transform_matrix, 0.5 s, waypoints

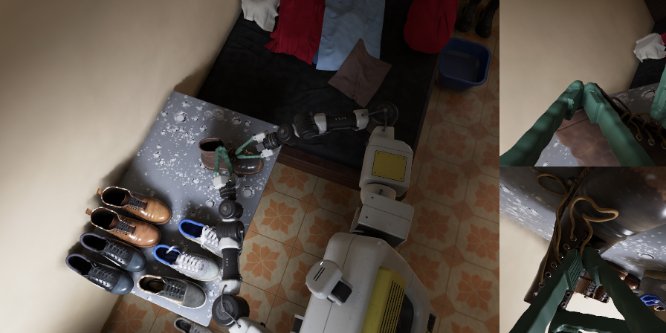R 683 -425 107, 73 34 -59, -66 57 -49, 2. L 740 -379 193, 54 -84 5, -58 -41 -71, 0. Camera 352 135 1540, 17 -34 -93, -93 -38 -4
right matrix: -0.165 -0.660 0.733 0.683 -0.747 0.569 0.344 -0.425 -0.643 -0.491 -0.588 0.107; gripper: 0.002
left matrix: -0.615 -0.577 0.537 0.740 -0.353 -0.407 -0.843 -0.379 0.705 -0.708 0.046 0.193; gripper: 0.000

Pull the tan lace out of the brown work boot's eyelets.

right matrix: -0.167 -0.661 0.732 0.677 -0.746 0.570 0.344 -0.429 -0.644 -0.489 -0.588 0.109; gripper: 0.000
left matrix: -0.612 -0.581 0.536 0.740 -0.357 -0.401 -0.844 -0.381 0.705 -0.708 0.038 0.187
